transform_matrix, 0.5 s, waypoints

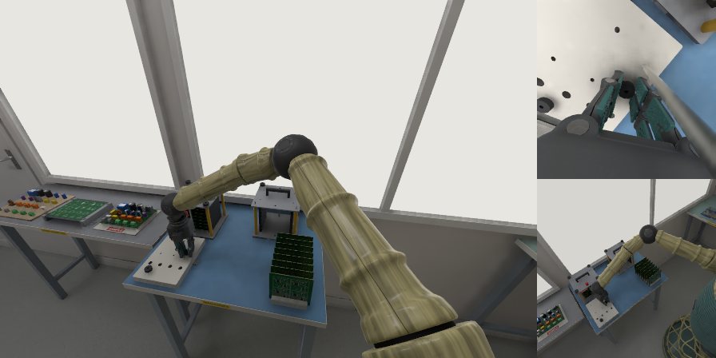R 792 150 898, -1 0 -100, -17 -99 0, 23. Base. Camera 138 -24 1554, 85 -23 -48, -26 -97 0
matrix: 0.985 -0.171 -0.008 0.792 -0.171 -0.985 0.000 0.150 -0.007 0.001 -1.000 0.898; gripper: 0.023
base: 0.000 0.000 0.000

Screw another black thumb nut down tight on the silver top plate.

matrix: 0.985 -0.171 -0.007 0.792 -0.171 -0.985 -0.001 0.150 -0.006 0.002 -1.000 0.940; gripper: 0.000
base: 0.000 0.000 0.001
